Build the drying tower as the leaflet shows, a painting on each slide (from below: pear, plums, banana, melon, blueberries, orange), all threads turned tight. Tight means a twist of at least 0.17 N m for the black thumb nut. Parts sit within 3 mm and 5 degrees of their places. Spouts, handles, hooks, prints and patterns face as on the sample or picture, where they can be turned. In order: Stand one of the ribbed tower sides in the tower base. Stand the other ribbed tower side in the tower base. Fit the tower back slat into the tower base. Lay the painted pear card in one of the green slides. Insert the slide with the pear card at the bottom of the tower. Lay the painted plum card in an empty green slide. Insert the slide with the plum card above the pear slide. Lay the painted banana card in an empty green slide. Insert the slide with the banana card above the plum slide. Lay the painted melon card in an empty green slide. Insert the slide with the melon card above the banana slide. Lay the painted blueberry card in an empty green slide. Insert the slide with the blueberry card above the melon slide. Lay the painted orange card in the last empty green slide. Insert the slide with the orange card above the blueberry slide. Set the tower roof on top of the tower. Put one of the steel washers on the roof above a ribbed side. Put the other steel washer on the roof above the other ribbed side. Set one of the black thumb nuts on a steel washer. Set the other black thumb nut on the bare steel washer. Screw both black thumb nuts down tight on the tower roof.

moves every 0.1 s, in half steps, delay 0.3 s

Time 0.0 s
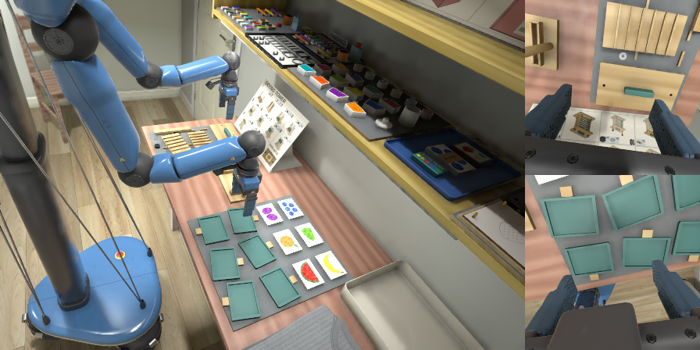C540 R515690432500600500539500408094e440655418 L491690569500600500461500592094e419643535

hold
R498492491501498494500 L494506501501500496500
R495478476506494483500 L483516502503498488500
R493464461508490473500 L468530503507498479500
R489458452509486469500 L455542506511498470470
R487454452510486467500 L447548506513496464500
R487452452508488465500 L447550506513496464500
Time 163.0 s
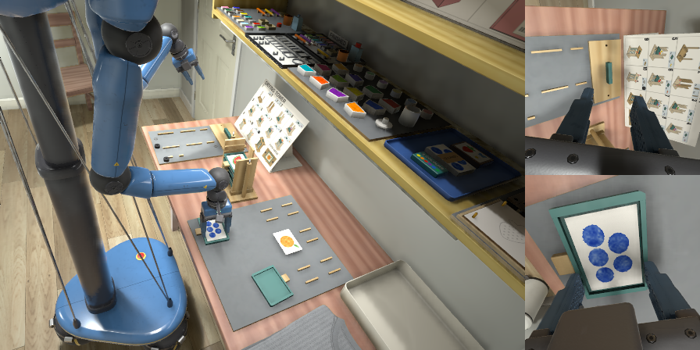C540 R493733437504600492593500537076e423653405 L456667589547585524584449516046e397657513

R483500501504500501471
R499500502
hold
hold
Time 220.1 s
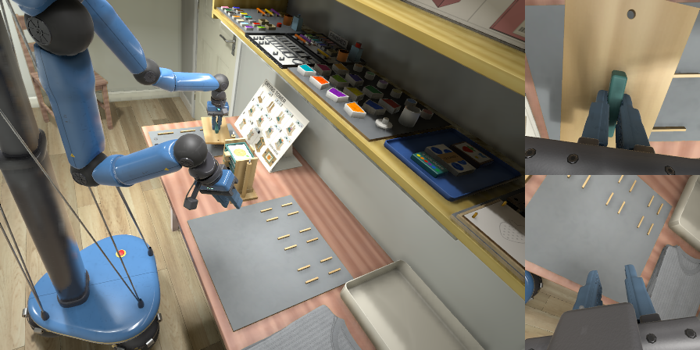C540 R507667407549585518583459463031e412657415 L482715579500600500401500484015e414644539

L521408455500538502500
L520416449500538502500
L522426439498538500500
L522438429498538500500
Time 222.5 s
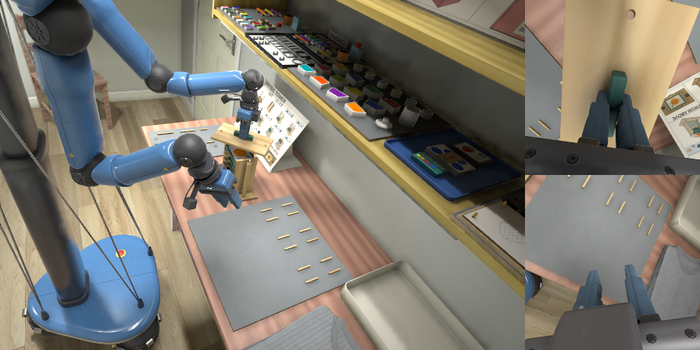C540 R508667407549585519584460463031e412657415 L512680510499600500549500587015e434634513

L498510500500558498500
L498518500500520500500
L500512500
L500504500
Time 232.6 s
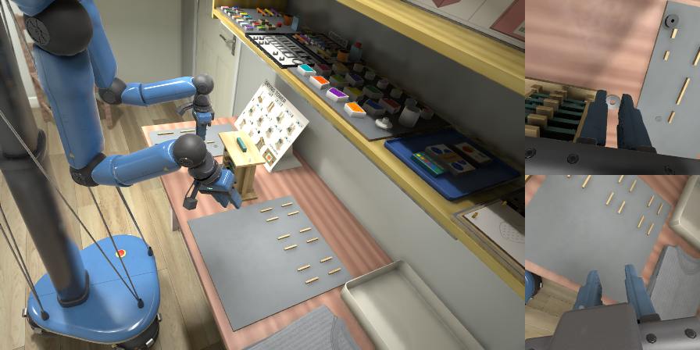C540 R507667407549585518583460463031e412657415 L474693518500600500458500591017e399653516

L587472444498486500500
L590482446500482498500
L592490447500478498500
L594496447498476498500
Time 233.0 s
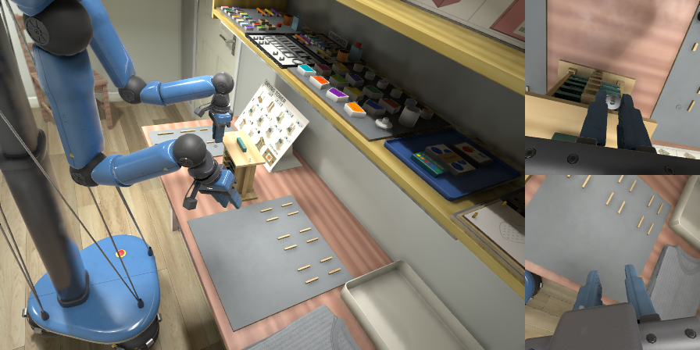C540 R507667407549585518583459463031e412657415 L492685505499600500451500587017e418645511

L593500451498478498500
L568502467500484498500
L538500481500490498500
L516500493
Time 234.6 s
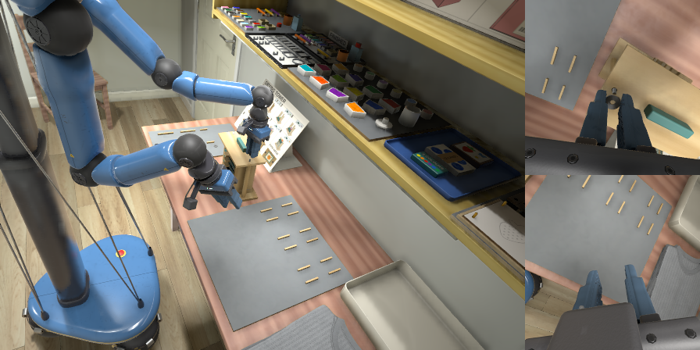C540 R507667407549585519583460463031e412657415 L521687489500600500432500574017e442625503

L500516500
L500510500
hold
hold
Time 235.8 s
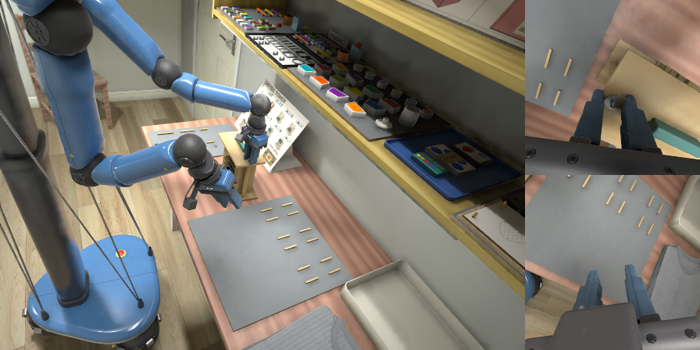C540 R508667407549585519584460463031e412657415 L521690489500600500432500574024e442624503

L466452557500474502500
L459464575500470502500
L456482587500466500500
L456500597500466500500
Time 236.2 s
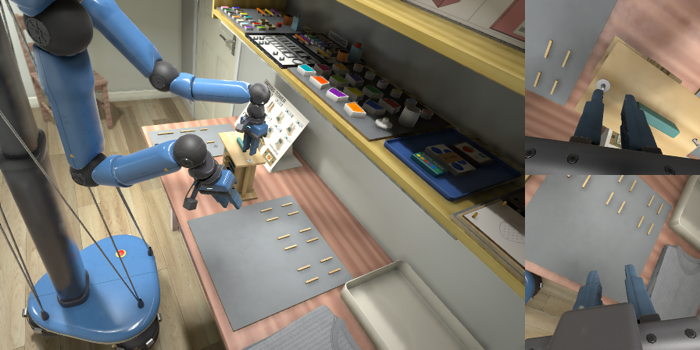C540 R508667407549585519584460463031e412657415 L516679498500600500422500563024e438630507

L457512602500466502500
L460516600500466502500
L460518598502466500500
L461524596502468500500
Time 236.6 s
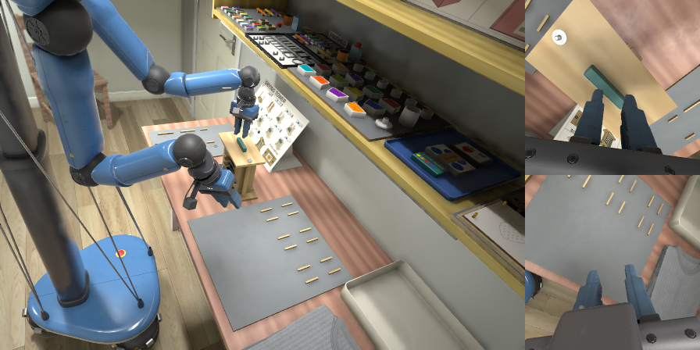C540 R507667407549585519584460463031e412657415 L506680520500600499409500540024e429638516

L462532588500472500500
L466542581500474500500
L467556573502478500500
L471568566502482500500
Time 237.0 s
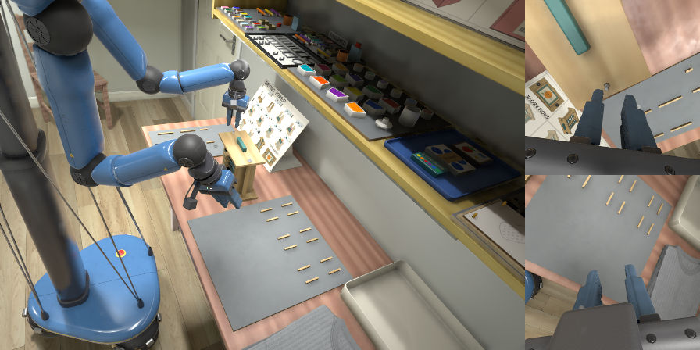C540 R507667407549585519584460463031e412657415 L499685538500600499402500520024e422643524

L474580558500484500500
L475588552500486500500
L476594550500488500500
L478594551502488500500
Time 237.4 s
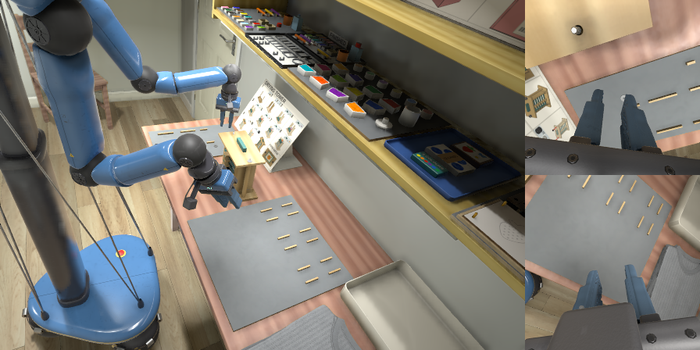C540 R507667407549585519583460463031e412657415 L492700553500600499400500505024e416645529

L478592549502488498500
L478594549500488498500
L482582541500490500500
L488556530500494500500
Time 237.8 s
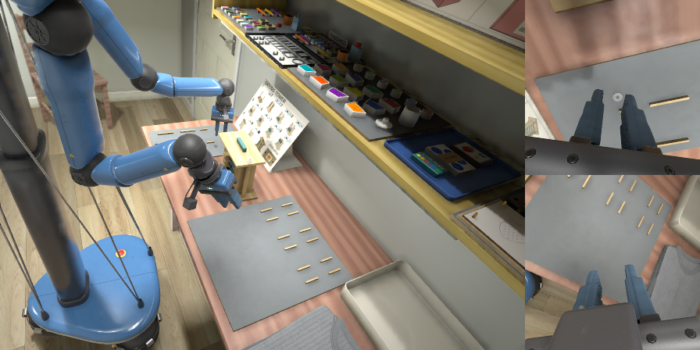C540 R507667407549585519583460463031e412657415 L487721564500600500400500496024e415644534

L493530517502496498500
L497510505
L498502500
hold
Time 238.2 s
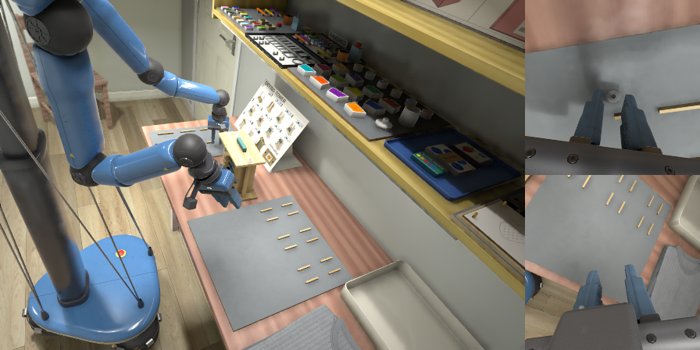C540 R508667407549585519584460463031e412657415 L484735571500600500401500490024e420641539

hold
hold
hold
L502500500
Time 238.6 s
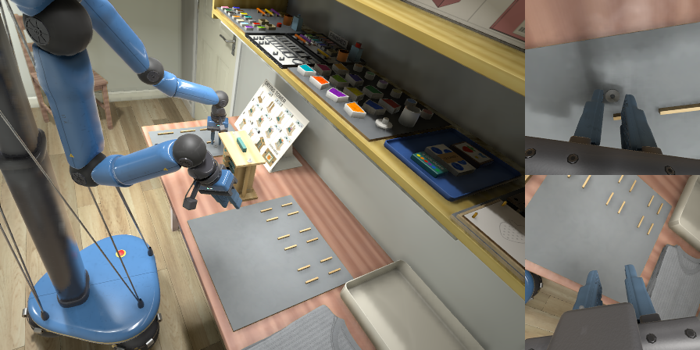C540 R507667407549585519583460463031e412657415 L483735571500600500401500490024e419641539

L502500500
hold
hold
L498506500
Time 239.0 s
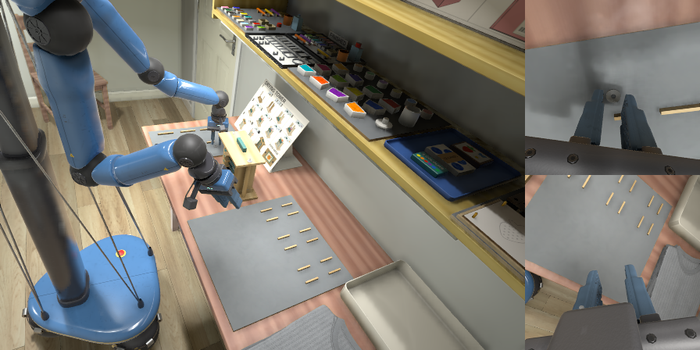C540 R507667407549585519583460463031e412657415 L484735572500600500401500490024e420640539

L496514501
L498522502
L500524500
L500514500
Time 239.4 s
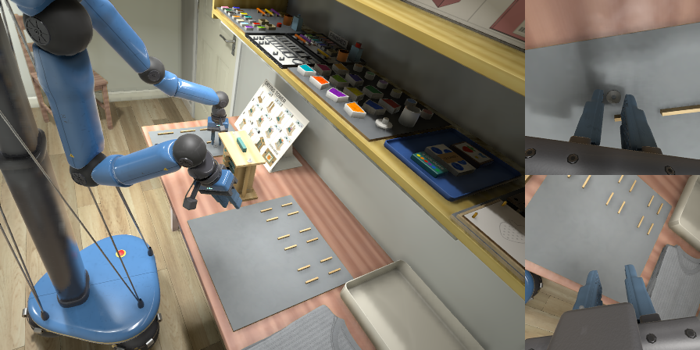C540 R507667407549585519583460463031e412657415 L483737572500600500401500490024e421640539

hold
L500502500500500500489
hold
hold
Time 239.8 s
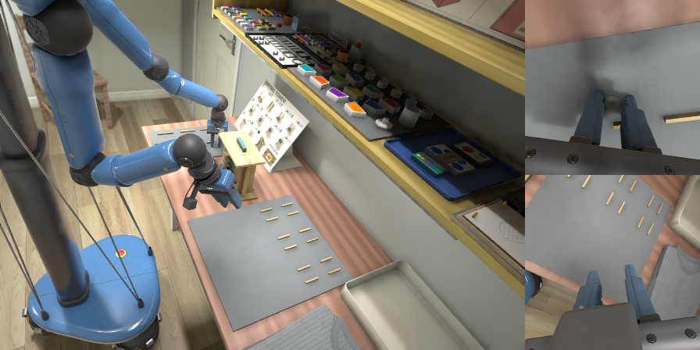C540 R507667407550585519583459463031e412657415 L483740572500600500401500490024e424637541

hold
hold
hold
hold
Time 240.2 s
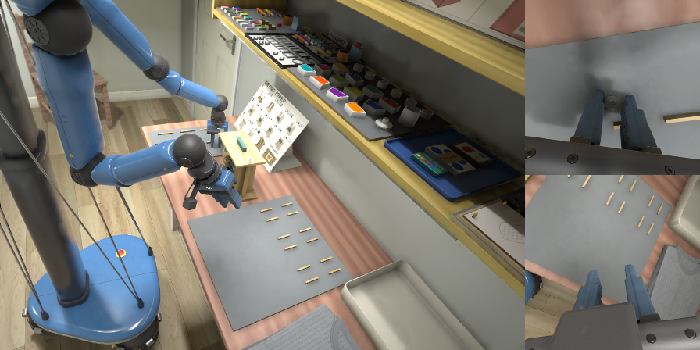C540 R507667407549585519583460463031e412657415 L483740572500600500401500490018e424637541

L498502500500500500495
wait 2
L500476498
L504446493
L515422476500498500500
L525410458500496500500
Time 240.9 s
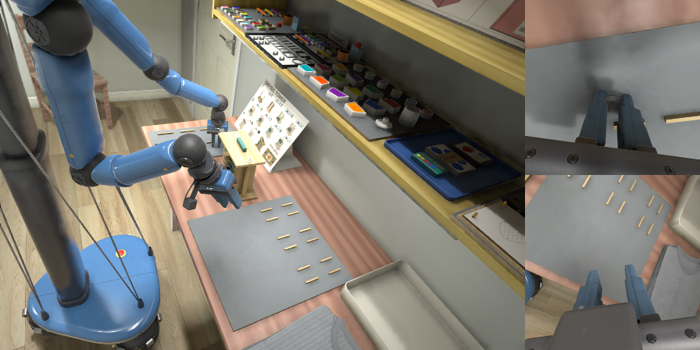C540 R507667407549585519583460463031e412657415 L483739572500600500401500490018e422639540

L531406449500496500500
L531408447498496502500
L529408445498494502500
L530408443500492500500
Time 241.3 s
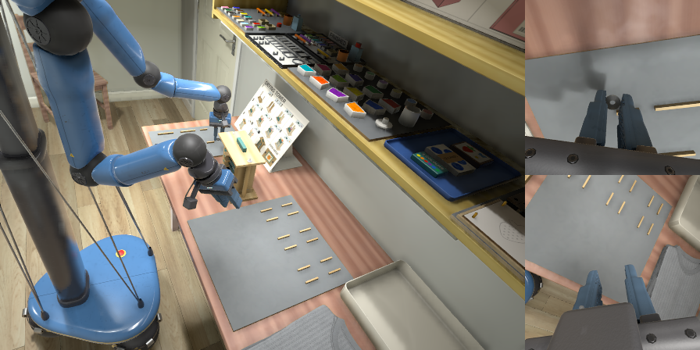C540 R507667407549585518583459463031e412657415 L487722565500600500401500488018e416644533

L528410442500492500500
L526410440498492502500
L527414438498492502500
L527426436500492500500
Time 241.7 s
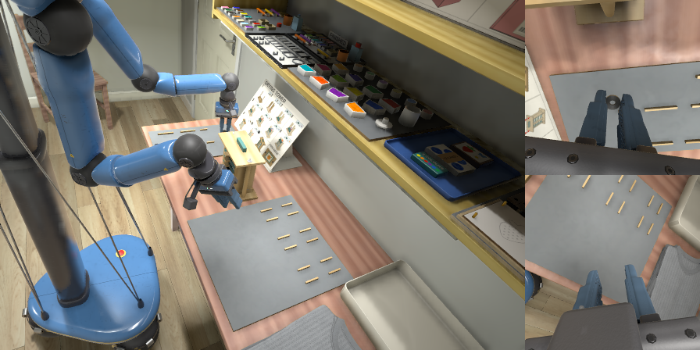C540 R508667407549585518584460463031e412657415 L495699552500600500402500482018e418644529

L528454432500490500500
L525480436500490500500
L514494460500494500500
hold
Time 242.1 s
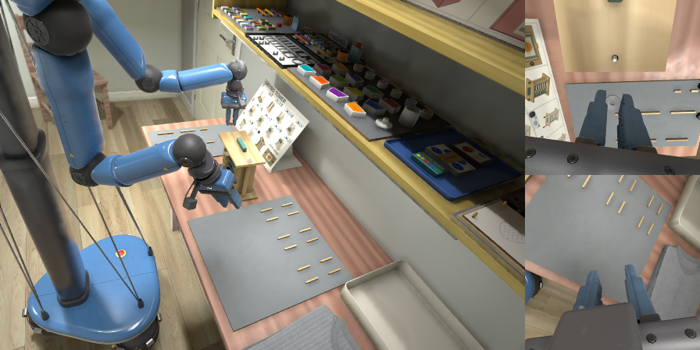C540 R507667407549585519583460463031e412657415 L501684537500600500403500475018e423641524

hold
hold
hold
L500520498
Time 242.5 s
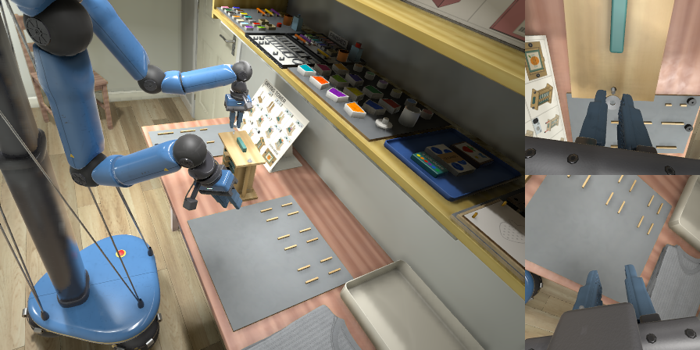C540 R508667407549585519584460463031e412657415 L502683532500600500404500473018e425641522

L501536496
L500530498
L500516500
L498514500
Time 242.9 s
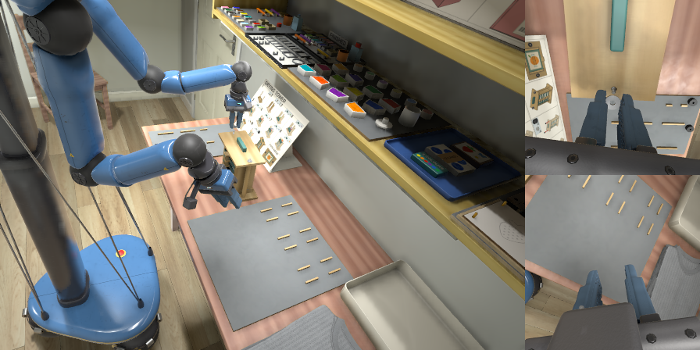C540 R507667407549585519583460463031e412657415 L502686532500600500404500473018e424641522

L498520500
hold
hold
L500500500
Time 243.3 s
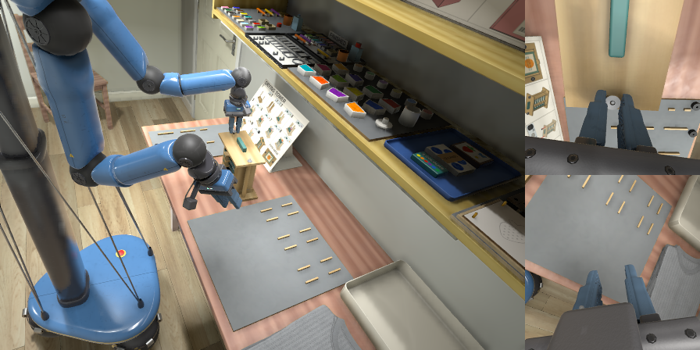C540 R507667407550585519583459463031e412657415 L502690532500600500404500473018e423642522

hold
L500500500500500500510
L500500500500500500506
hold
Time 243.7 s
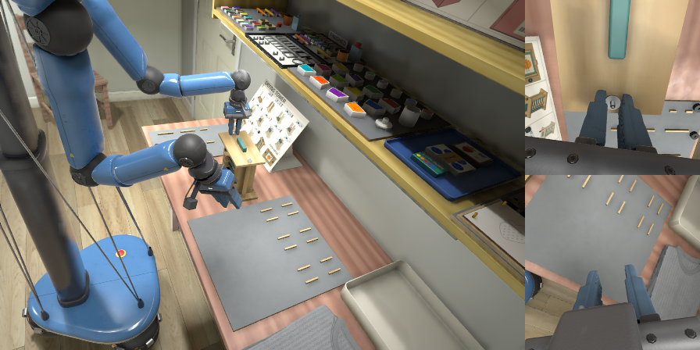C540 R507667407549585519584460463031e412657415 L502691532500600500404500473018e423642522

hold
L500496500
L500482500
L498468502
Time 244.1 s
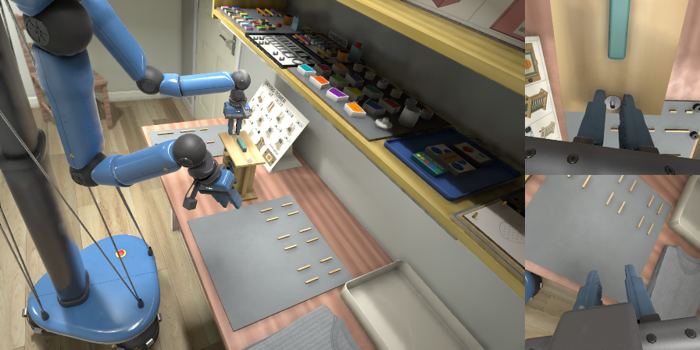C540 R507667407549585519583460463031e412657415 L502691532500600500404500473024e424641522

L489464512500506500500
L475470522500514500507
L448488524500516500500
L424508522500516502500
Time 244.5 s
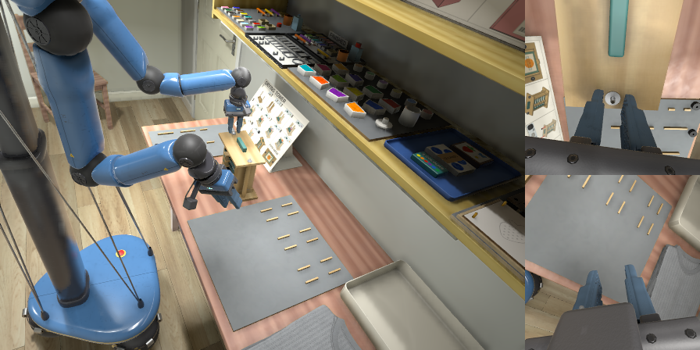C540 R508667407549585519584460463031e412657415 L502687532500600500404500474024e423641522

L409526515500514502500
L402540509500510500500
L401550505500508500500
L405556504500508500500
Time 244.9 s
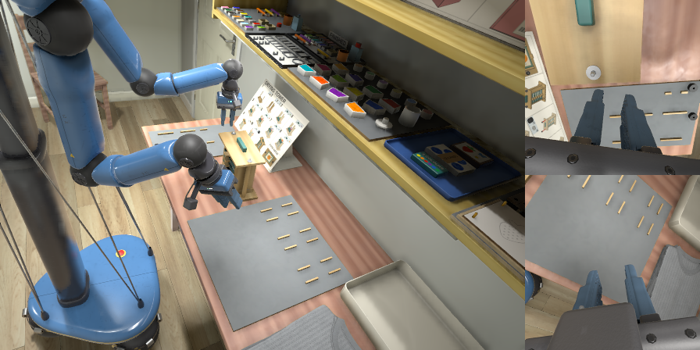C540 R508667407549585519584460463031e412657415 L489686537500600500401500485031e411648523

L412560501500508500500
L415564497500508502500
L419572496500510502500
L424578495500510500500
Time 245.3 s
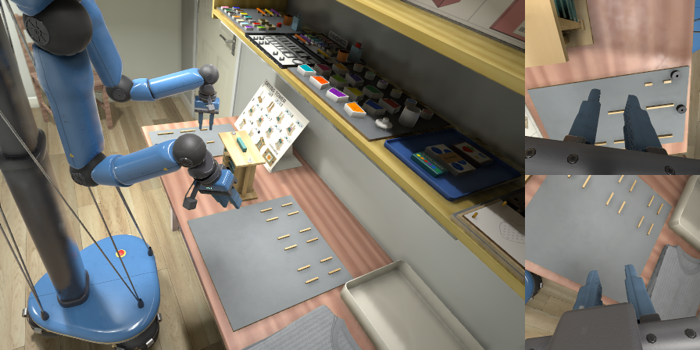C540 R507667407549585519584460463031e412657415 L468697538500600500400500492031e389655519

L428580492500510500500
L431582490500510500500
L431584490502510500500
L434578491502510500500
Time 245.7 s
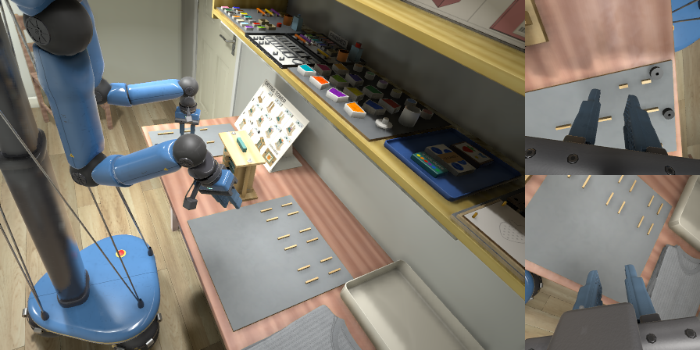C540 R507667407549585519584460463031e412657415 L450714537500600499400500499031e372657515

L452558495500508500500
L472534497
L488514498
hold
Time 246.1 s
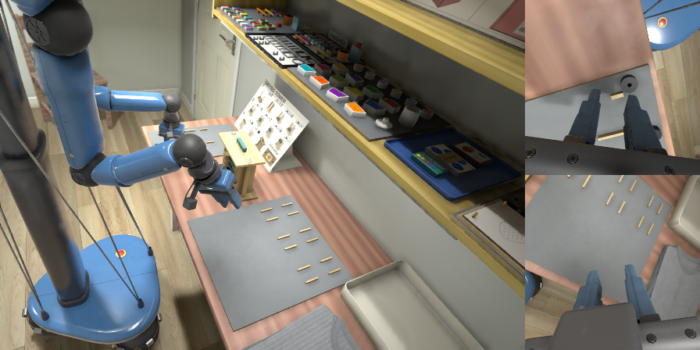C540 R507667407549585519583460463031e412657415 L435732535500600500400500508031e361656511

hold
hold
hold
hold
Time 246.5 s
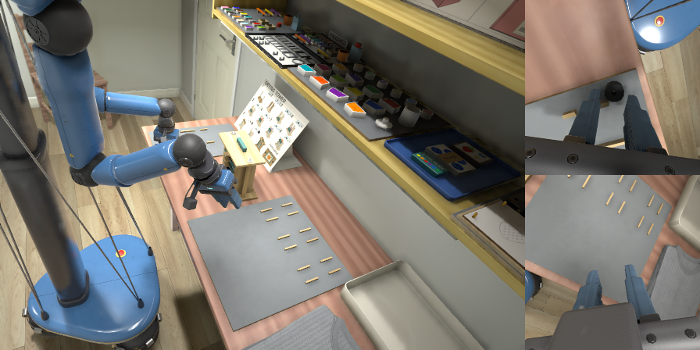C540 R507667407549585519583460463031e412657415 L433734535500600500400500508031e360655511

L498498500
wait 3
L502508500500512500500
L502518500500520498500
L500522500500514498500
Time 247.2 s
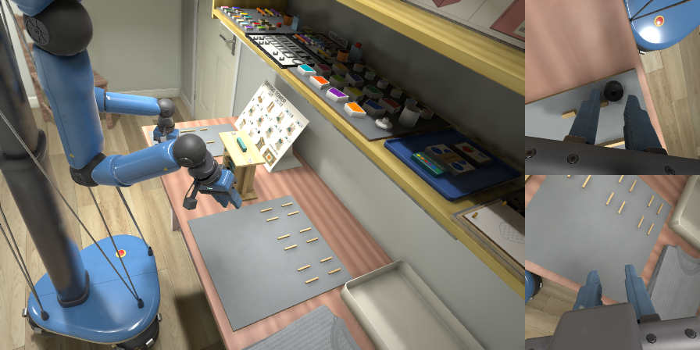C540 R507667407549585519583460463031e412657415 L433734535500600500400500508031e360655511

L498522500
L498514500
hold
L500500500
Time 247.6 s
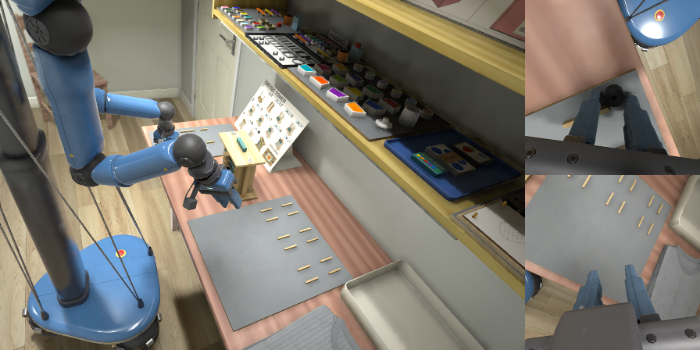C540 R507667407549585519583460463031e412657415 L433739535500600500402500518031e361656511

L500500500500500502488
hold
hold
hold
hold
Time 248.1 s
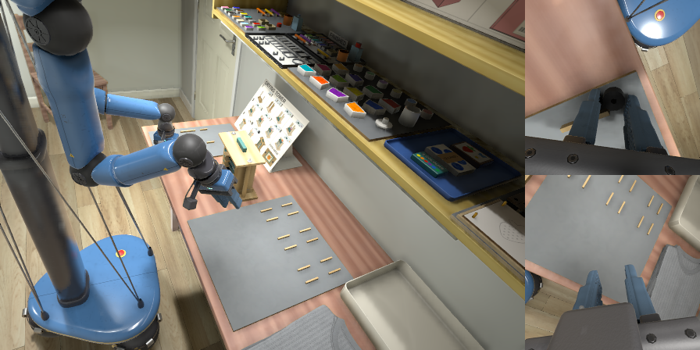C540 R507667407549585519583460463031e412657415 L433739535500600500402500518031e361656511

hold
L500500500500500498494
hold
L498500500500500500500
hold
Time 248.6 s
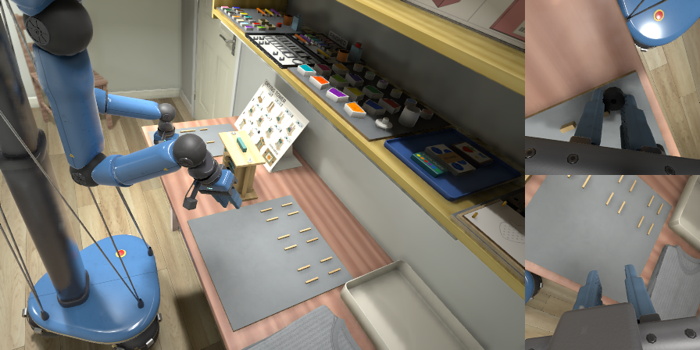C540 R507667407549585519583460463031e412657415 L433739535500600500402500518024e361656511

hold
L500500500
hold
L500488500
L502464500
L516446489
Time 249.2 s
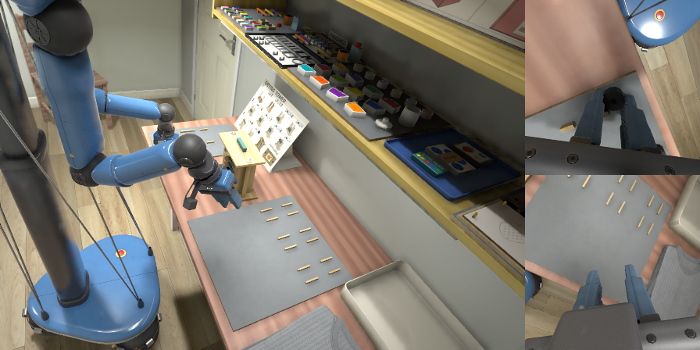C540 R507667407549585519583460463031e412657415 L433739535500600500402500518024e361656511

L542436472500498500500
L565432462500494500500
L572434455500494502500
L574434454498496502500
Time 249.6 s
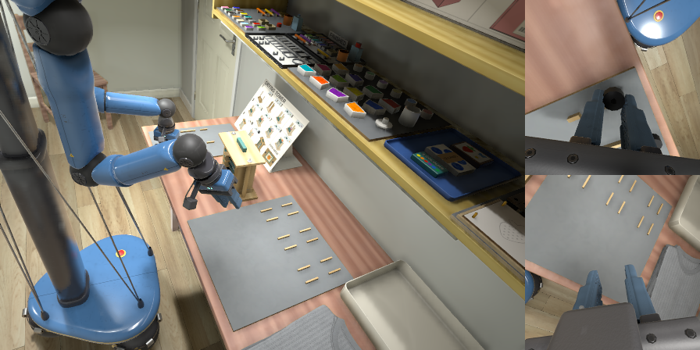C540 R507667407549585519583459463031e412657415 L436731533500600500402500517024e361656512

L574432456498496500500
L574432456498496500500
L574432456500496500500
L574432458500496500500
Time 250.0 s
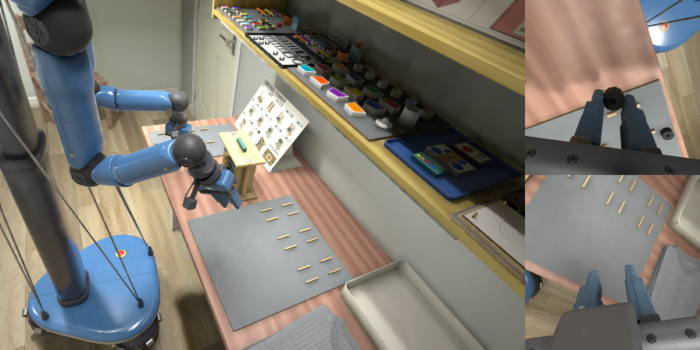C540 R508667407549585518584460463031e412657415 L454714522500600500401500513024e374657516

L575432460
L577434460
L579438461500498500500
L581446461
